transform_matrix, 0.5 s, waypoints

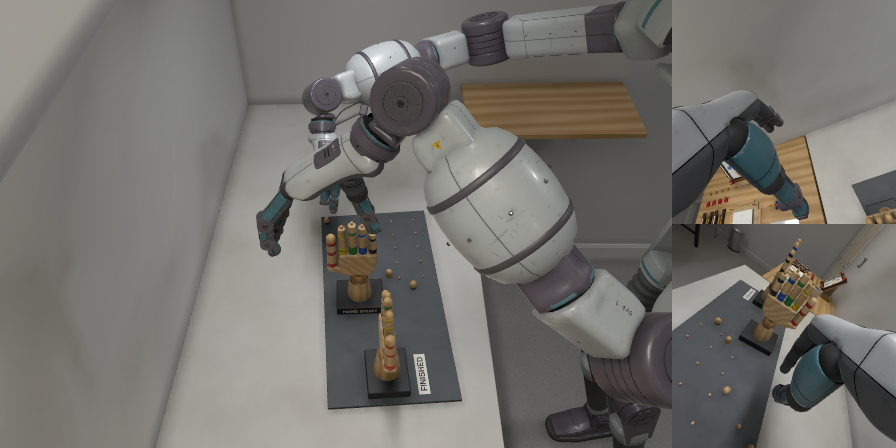R 743 -311 160, 1 6 -100, 18 98 6, 10, tips 21 36 153, 23 80 155, 9 55 93. L 804 205 570, 0 0 -100, -100 0 0, 119, tips 22 14 152, 30 -130 154, 6 -130 154. Base. Camera 841 861 1215, -6 -72 -69, -99 14 -5
right matrix: -0.984 0.178 0.015 0.743 0.178 0.982 0.063 -0.311 -0.003 0.064 -0.998 0.160; gripper: 0.010; thumb: 0.021 0.036 0.153; index: 0.023 0.080 0.155; middle: 0.009 0.055 0.093
left matrix: -0.002 -1.000 0.004 0.804 -1.000 0.002 0.004 0.205 -0.004 -0.004 -1.000 0.570; gripper: 0.119; thumb: 0.022 0.014 0.152; index: 0.030 -0.130 0.154; middle: 0.006 -0.130 0.154
base: 0.000 0.000 0.000

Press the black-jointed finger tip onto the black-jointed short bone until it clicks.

right matrix: -0.984 0.180 0.010 0.755 0.180 0.984 0.001 -0.401 -0.009 0.003 -1.000 0.063; index: 0.023 0.079 0.155; middle: 0.009 0.054 0.092
left matrix: -0.002 -1.000 0.003 0.805 -1.000 0.002 0.004 0.205 -0.004 -0.003 -1.000 0.569
